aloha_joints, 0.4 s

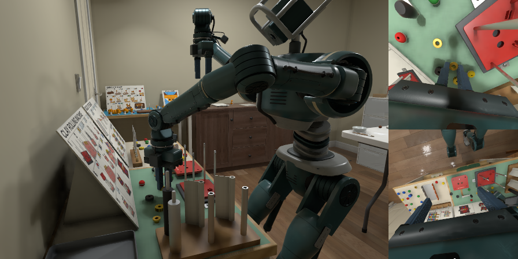R joints 142 45 -102 115 -46 98 -110, 313 -162 370, 0 0 -100, 0 100 0, 110. L joints 100 11 -123 76 -72 63 -81, 517 57 41, 0 0 -100, -67 75 0, 19. Torso joints 365. Base. Camera 633 746 372, -29 -93 -22, -95 30 -1
[1.740, 0.196, -2.151, 1.326, -1.251, 1.095, -1.409, 0.18, 2.478, 0.784, -1.775, 2.011, -0.808, 1.714, -1.926, 1.00, 0.365, 0.000, 0.000, 0.000]

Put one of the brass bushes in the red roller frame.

[1.958, 0.256, -2.178, 1.615, -1.173, 1.084, -0.871, 0.00, 2.477, 0.785, -1.775, 2.014, -0.810, 1.711, -1.925, 1.00, 0.366, 0.000, 0.000, 0.000]
